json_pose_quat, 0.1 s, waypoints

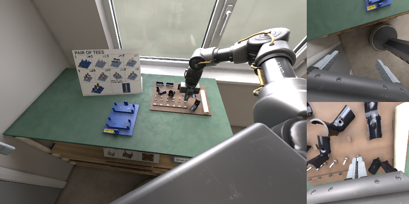R 499 -448 47, 0 0 -100, -53 -85 0, 4. L 420 290 334, 0 0 -100, -87 -50 0, 110. Base. Camera 119 -33 647, 57 -27 -77, -43 -90 0
{"right": {"position": [0.499, -0.448, 0.047], "rotation": [0.001, -0.962, 0.274, -0.001], "gripper": 0.004}, "left": {"position": [0.420, 0.290, 0.334], "rotation": [0.000, 0.866, -0.500, 0.002], "gripper": 0.110}, "base": [0.000, 0.000, 0.000]}

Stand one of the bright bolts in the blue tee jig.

{"right": {"position": [0.499, -0.448, 0.066], "rotation": [-0.002, -0.962, 0.274, -0.001], "gripper": 0.000}, "left": {"position": [0.421, 0.290, 0.333], "rotation": [-0.002, 0.864, -0.503, 0.002]}}
